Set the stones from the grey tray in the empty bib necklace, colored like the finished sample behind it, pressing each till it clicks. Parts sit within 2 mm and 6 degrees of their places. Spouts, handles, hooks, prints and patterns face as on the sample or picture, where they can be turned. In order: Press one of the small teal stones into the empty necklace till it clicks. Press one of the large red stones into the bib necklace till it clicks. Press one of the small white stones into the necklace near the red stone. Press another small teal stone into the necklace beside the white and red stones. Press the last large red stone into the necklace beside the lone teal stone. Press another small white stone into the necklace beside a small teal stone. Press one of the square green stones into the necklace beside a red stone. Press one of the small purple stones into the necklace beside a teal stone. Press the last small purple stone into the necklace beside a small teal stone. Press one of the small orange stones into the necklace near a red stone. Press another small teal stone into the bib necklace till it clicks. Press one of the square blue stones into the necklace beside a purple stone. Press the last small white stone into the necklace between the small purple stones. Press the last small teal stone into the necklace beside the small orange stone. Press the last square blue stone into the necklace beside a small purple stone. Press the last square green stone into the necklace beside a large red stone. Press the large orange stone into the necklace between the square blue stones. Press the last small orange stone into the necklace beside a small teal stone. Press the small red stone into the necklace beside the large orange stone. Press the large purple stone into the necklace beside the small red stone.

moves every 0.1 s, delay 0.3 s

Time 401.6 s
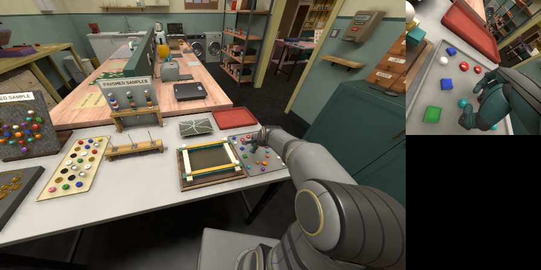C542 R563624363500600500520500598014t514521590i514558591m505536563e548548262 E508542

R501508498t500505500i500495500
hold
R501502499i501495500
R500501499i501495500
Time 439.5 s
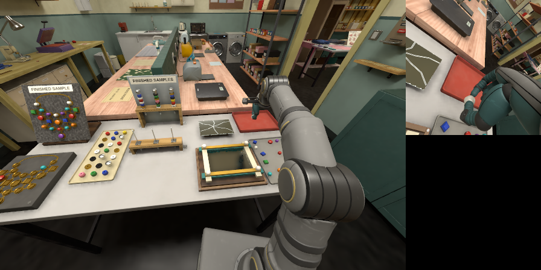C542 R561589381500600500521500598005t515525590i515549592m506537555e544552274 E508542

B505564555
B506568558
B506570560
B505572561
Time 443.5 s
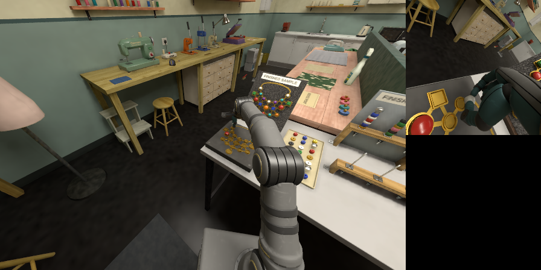C542 R545617400500600500515500599005t514526590i516549592m506537555e544563293 E508542

R499510498t501509496i502490495
R499512498m500501499
R500510497t501511495i501488494
R500509497m500501499
R500509498m500500499
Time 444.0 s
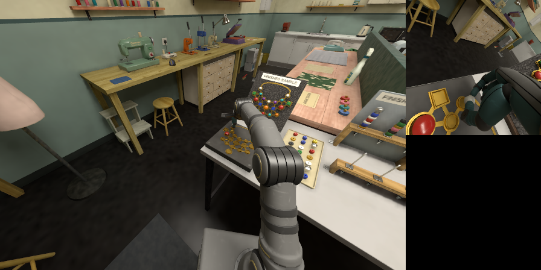C543 R545619401500600500515500599005t514526590i518549593m506537554e544564293 E508542

R500512498t503512495i499488492
R500515497t503514493i499486490
R501516497t504516493i501484489
Rt504518491i502482488
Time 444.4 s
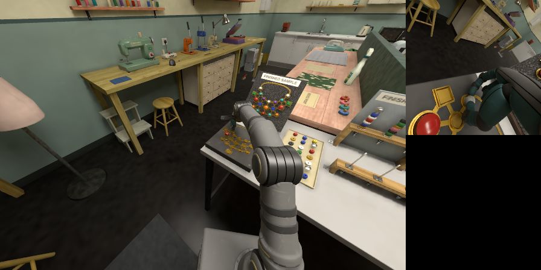C542 R545621401500600501515500599004t513526590i519549593m506538553e544564294 E508542

Rt505519490i503480487
Rt506521489i504478485
hold
R502511498t503511496i502488494
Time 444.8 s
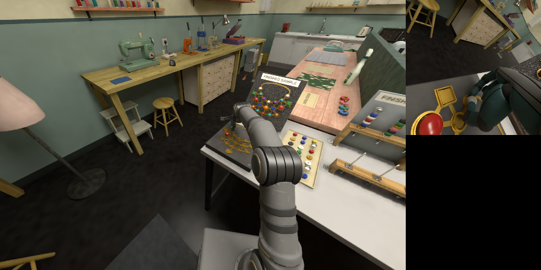C542 R544622401500600501515499599005t511526589i516550592m506538553e544564294 E508542

R502505498t499500500i500499500
R501501498t499499500i499501500
R501499498t498498500i497502500
R502496497t499497500i499503500
R501492497t499496501i499504500
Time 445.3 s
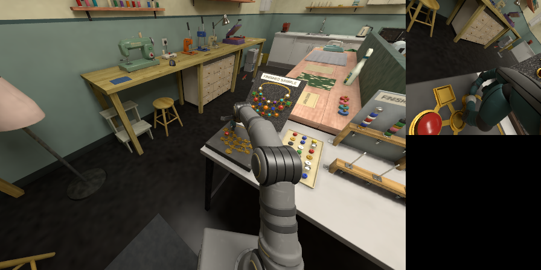C542 R545622401500600500515500599005t512526589i518549591m506538553e544564294 E508542

R501486495t501496501i499507500m500499503
R504478493501501500500t502498501i498505500m500499506
R509470487t503499501m500499506
R515463480500502500500i499501500m500500505
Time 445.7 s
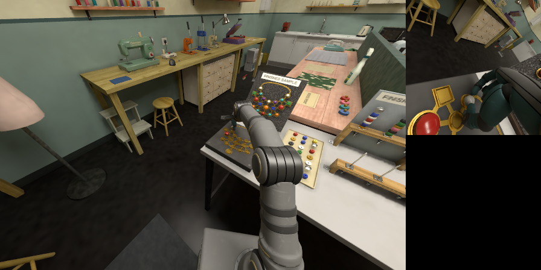C542 R545620400500600500515500599011t511522589i516553591m506538553e544563293 E508542

R521461472m500500504
R525462466
R527465464500501500500
R526468465
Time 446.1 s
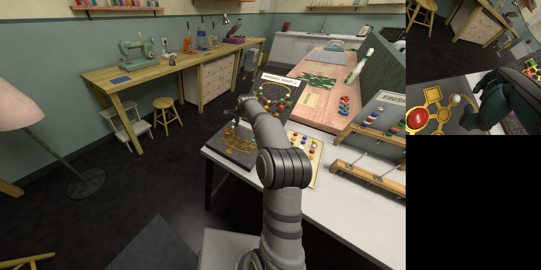C543 R549608396500600500517500599014t513521591i514557591m506536560e546558286 E508542

R523472470500501500500
R518476476500501500500
R512484483
R506492491
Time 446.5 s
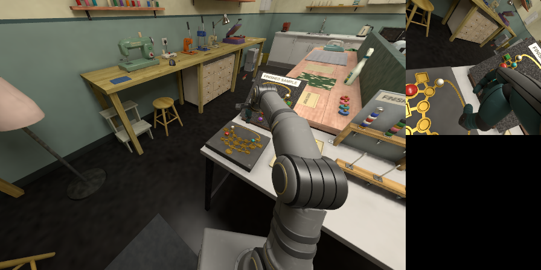C542 R558594383500600501518499598014t514521591i514558591m506536562e548552275 E508542

hold
hold
hold
hold
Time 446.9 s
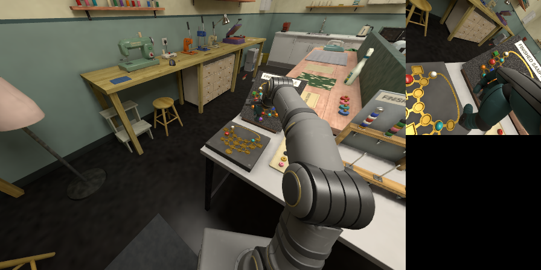C542 R562589378500600501519499598014t514521591i514558591m506536562e548551272 E508542

hold
B500498499
B499493494
B498486487
R502501497 B496478479
B495470473
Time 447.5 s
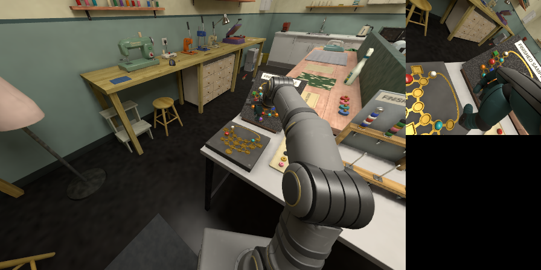C542 R563589378500600500519500598014t514521591i514558591m506536562e549551271 E508542

B494463467
B493457461
B492452455
B490446450
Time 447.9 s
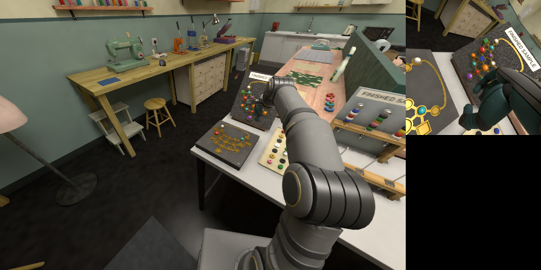C542 R563589378500600501519500598014t514521591i514558591m506536562e551551271 E508542

B489441445
B488437441
B487434439
B487432437
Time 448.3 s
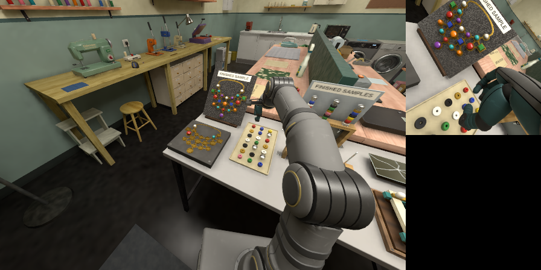C543 R563589378500600500519500598014t514521591i514558591m506536562e553551270 E508542

B486430435
B486429434
B486429434
B486431435
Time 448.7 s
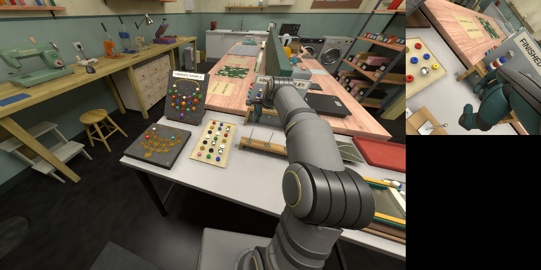C543 R562589378500600500519500598014t514521591i514558591m506536562e553551270 E508542

B487432437
B488435439
B488438442
B489442446
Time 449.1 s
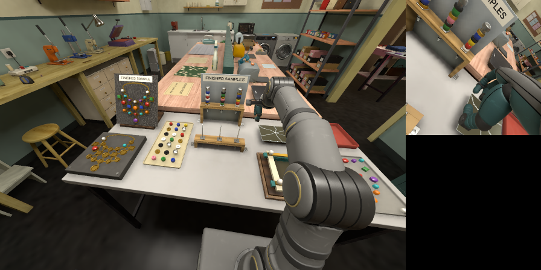C543 R562589378500600500519500598014t514521591i514558591m506536562e553551270 E508542

B490446451
B491451455
B493458461
B494465467
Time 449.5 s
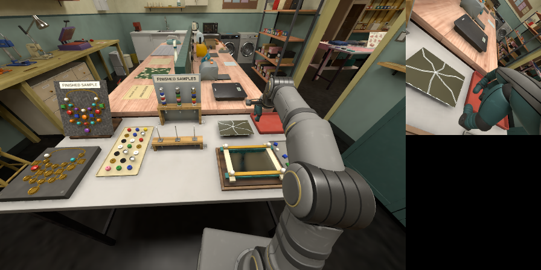C542 R562589378500600501519500598014t514521591i514558591m506536562e551551271 E508542

B495471473
B497478480
B498486487
B499494494
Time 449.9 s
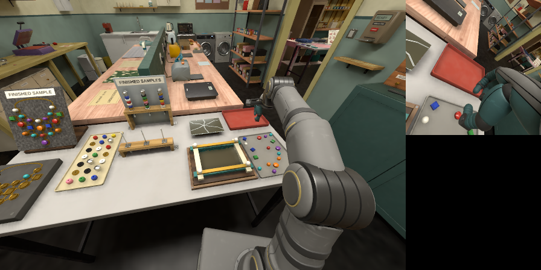C543 R562589378500600500519500598014t514521591i514558591m506536562e550551271 E508542

hold
hold
hold
hold
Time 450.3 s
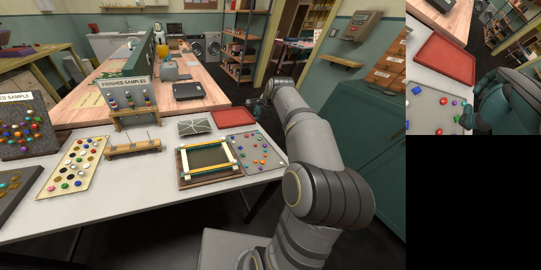C542 R562589378500600501519500598014t514521591i514558591m506536562e548551272 E508542

R505509503
R511518509
R519529516
R524535520500501500500
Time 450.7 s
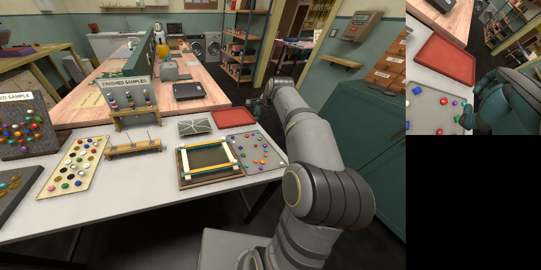C542 R563590379500600501519500598014t514521591i514558591m506536562e548551272 E508542

R528540524
R529542526
R529543525
R525542522
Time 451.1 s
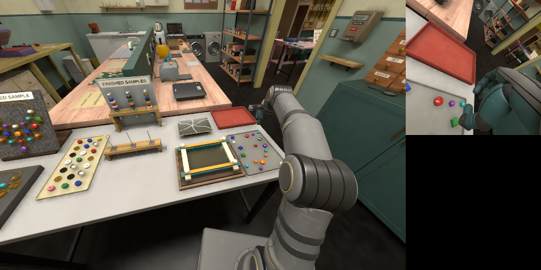C542 R571602387500600500519500598014t514521591i514558591m506536562e551555281 E508542

R519538516
R513532510
R507523504
R504515501500501500500
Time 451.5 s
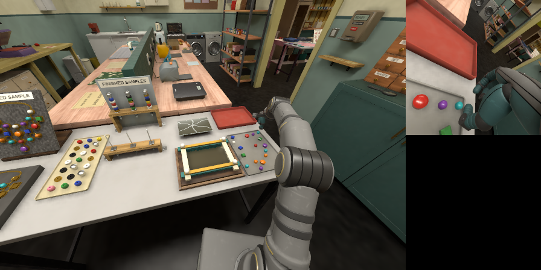C543 R580617396500600500519500598014t514521591i514558591m506536562e556563291 E508542

R501508499
hold
hold
hold
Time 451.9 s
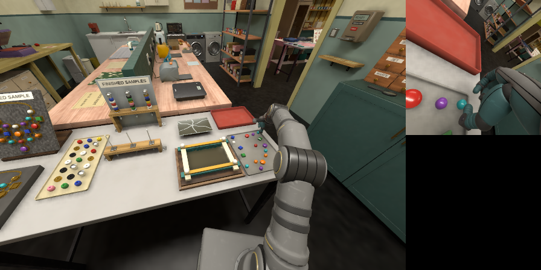C543 R583624398500600500520500598014t514521591i514558591m506536562e558566294 E508542

hold
hold
R500500498
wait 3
R499505496
R499509495
R499511495
